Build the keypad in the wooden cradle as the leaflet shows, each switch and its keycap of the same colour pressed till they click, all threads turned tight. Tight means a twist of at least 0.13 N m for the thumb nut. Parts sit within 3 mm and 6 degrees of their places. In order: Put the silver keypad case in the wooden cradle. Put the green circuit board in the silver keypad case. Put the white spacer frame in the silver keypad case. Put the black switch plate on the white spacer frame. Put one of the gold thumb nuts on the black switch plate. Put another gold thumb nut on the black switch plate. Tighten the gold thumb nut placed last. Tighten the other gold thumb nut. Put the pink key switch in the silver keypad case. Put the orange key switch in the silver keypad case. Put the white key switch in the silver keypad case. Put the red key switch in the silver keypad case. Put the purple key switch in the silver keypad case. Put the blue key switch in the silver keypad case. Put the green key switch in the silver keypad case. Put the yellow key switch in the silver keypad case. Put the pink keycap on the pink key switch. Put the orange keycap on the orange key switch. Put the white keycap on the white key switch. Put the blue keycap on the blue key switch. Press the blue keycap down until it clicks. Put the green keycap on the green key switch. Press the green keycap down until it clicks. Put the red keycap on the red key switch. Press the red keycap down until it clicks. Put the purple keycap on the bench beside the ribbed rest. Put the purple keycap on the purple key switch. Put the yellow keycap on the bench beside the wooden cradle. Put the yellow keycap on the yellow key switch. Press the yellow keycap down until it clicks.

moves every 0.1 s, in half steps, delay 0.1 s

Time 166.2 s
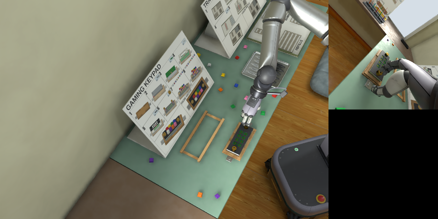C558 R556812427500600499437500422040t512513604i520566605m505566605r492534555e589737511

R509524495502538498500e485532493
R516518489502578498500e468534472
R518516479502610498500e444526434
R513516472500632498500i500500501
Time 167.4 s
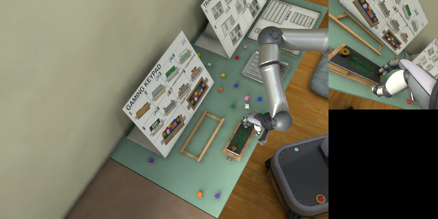C558 R555813416499600500456499590038t512513604i520563605m505565605r492534555e572739460

R499490504498506498500i499506501e504482499
R512490510498436498500
R522492516498386500500i500499500
R525496521500362500500i501497499m500500499
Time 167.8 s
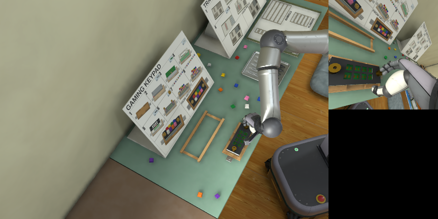C558 R554812416500600500453500589042t512513604i519569606m506566606r492534555e573734464

R522498524500354500500
R518498527500354500500
R511498530500354500500e540486645
R505498531500354500500e553500653
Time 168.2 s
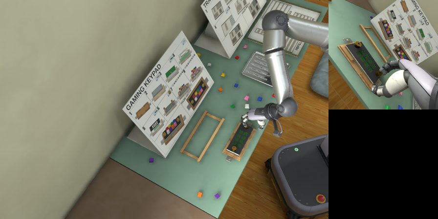C558 R557812420500600500405500531040t512513604i520566605m506566605r492534555e575729477

R497498528500356500500e563502643
R492500525500360500500
R486504520498382502500
R487512514498426502500
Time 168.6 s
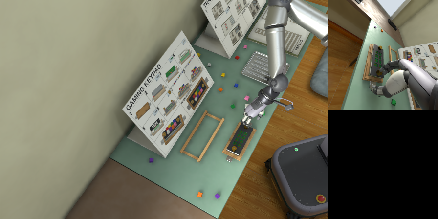C558 R558812426501600501416501446040t512513604i520566605m506566605r492534555e585728501

R495520503498484502500
R508520491500552500500m499500500
R515518482502606498500
R514516476501636496500i500501501
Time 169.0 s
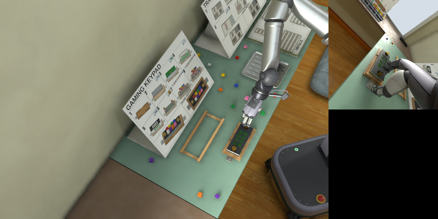C558 R557813426499600499424499435040t512513604i520565605m505566604r492534555e585730503

R507516469500646498500m500500501e428524374
R501516468500650498500e434526351
R498516467501650496500e447536349
R491516468501650496500i500506501m500500502e463540362
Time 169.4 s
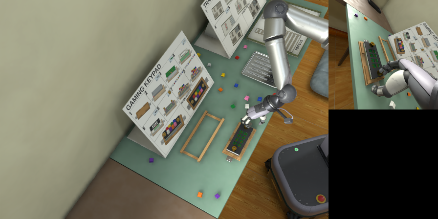C558 R558813421499600499401499516037t512513604i520561605m505565604r492534555e574734481

R485516471501650496500e476548382
R480516476501650496500i500508501m500501502e488538392
R479512482501634496500i500509501e497520408
R485500491501588496500i500510501m500502502e506492444
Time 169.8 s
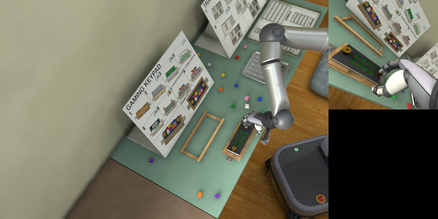C558 R555813416499600500451499587037t512513604i520561605m505564604r492534555e572738461

R496490499498528498500i500511501m500502502
R511490508498456500500
R522492514498400500500i500499500m500503501
R527494519500368500500i500495500m500500499
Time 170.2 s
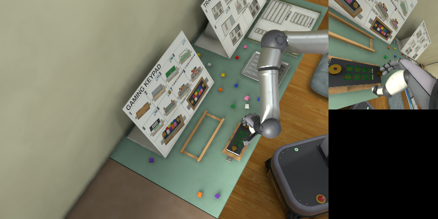C558 R554812416500600500458500591043t512513604i520572606m505566606r492534555e573733462

R525496522500356500500i500495500
R518498527500354500500i500497500
R513500529500354500500
R507498530500354500500e547494650
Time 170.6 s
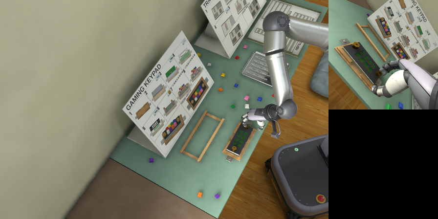C558 R557812420500600500404500527040t512513604i520566606m505566605r492534555e577727481

R501498529500356500500e558502646
R491500527500358500500e561496616
R488502524500370500500e550472561
R487510516498412502500
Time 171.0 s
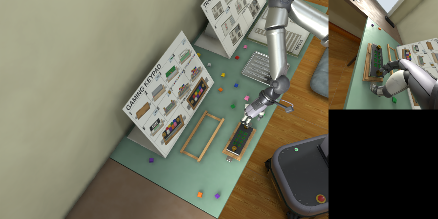C558 R558812425501600500412501452040t512513604i520566606m505566605r492534555e585726499

R493518505498468502500
R505520493500536500500
R515518486502590498500
R514518476502626498500
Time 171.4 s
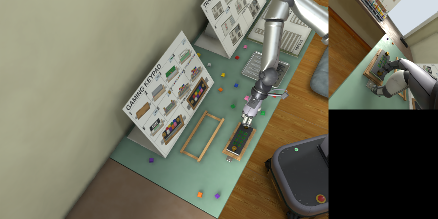C558 R557813426500600499427499432039t512513604i520565605m505565605r492534555e586728503

R509516469500644498500e429530382
R504516466500648498500e432528352
R498516467500650498500e445532348
R493516468501650496500i500505500m500501501e460540357
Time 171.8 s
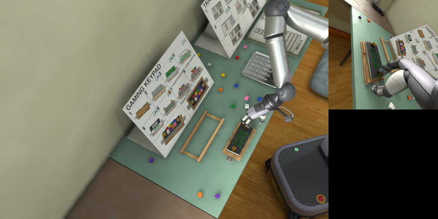C558 R558813421499600499400499509037t512513604i520562605m505565604r492534555e575732482

R487516469501650496500e473546376
R482516475501648496500i500508501m500502502
R479514480501642496500i500509501e493536410
R484504489501604496500e500514441
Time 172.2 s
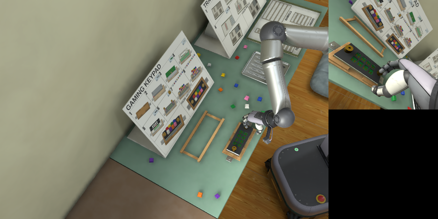C558 R555813416498600500445499583037t512513604i520561604m505564604r492534555e572738462

R490492496498552498500i500510501m500503502e505486468
R505490505498476498500i500508501m500503502e510462504
R518490511498414500500i500502501
R528494517500374500500i500496500m500501500
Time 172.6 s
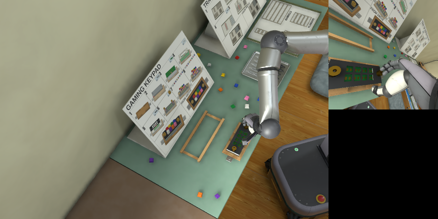C558 R553812416500600500463500593043t512513604i520571605m505567606r492534555e573733461

R527496521500358500500i500495500m500499499
R520498526500354500500m500498499
R513498529500354500500i500498500
R509498530500354500500
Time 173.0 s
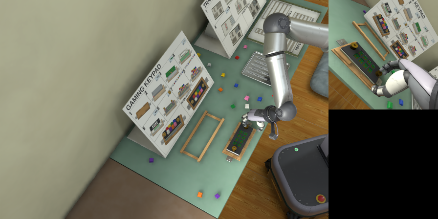C558 R557812419500600500410500543041t512513604i520567606m505566606r492534555e575727473

R503498529500356500500e554498647
R495498528500358500500e559498628
R490500525500364500500
R487498516498398502500
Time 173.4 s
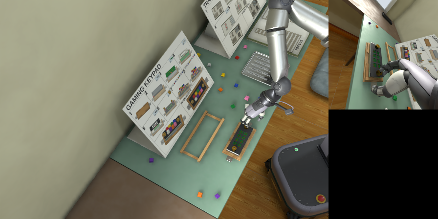C558 R558812425501600500409501458040t512513604i520566606m506566605r492534555e584725497

R489496506498444502500
hold
hold
hold
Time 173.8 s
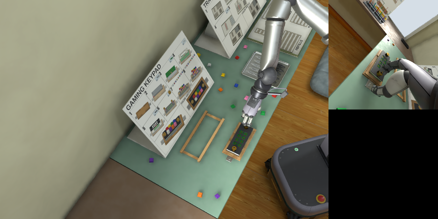C558 R556812427500600500438500422040t512513604i520566606m506566605r492534555e589720500

hold
hold
R500512502
R502522502500508500500
